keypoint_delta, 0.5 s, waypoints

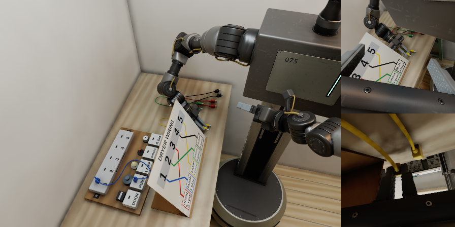R 114 1020 751, 67 60 -44, 55 0 83, 12. L 258 671 562, -42 50 76, 82 57 8, 110. Base. Camera 1058, -4 77 64, 100 6 0

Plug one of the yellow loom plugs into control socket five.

R489476506509500510495500491 L499499500502501499501502502 B500500500
